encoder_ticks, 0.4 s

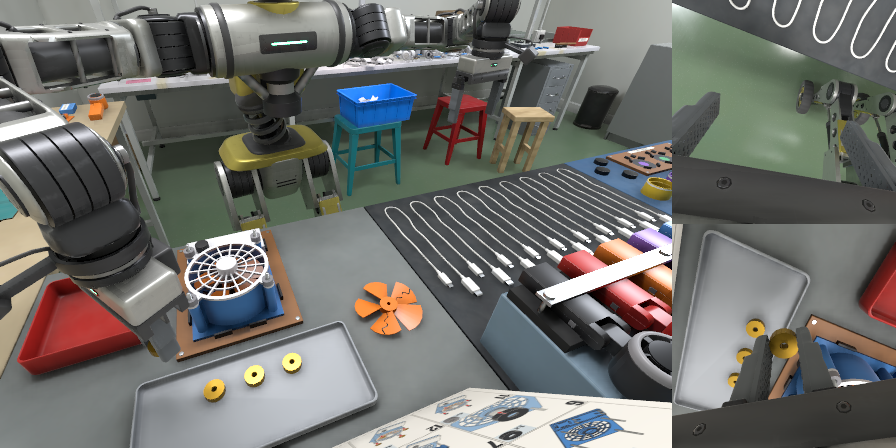R joints 97 52 -103 80 -84 83 -92, 511 -333 901, 0 0 -100, -87 -48 0, 23. L joints 124 100 -107 132 -83 106 -146, 266 381 972, 0 0 -100, 0 -100 0, 110. Torso joints 369. Base. Camera 789 -259 1223, -70 38 -60, 47 88 0
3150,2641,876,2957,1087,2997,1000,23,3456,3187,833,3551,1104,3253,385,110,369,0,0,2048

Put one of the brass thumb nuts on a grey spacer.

3182,2707,886,3148,1076,3026,558,0,3457,3186,835,3551,1105,3255,386,110,368,0,0,2048
